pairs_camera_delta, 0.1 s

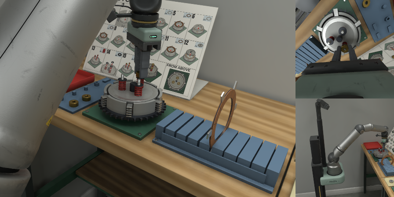R -18 -72 767, -7 90 43, -42 -42 81, 23. Camera 372, 7 -90 -43

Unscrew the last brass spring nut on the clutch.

position x=+0 y=+0 z=+0 rotation rx=+2.0 ry=-25.2 rz=-12.0 grip=-23
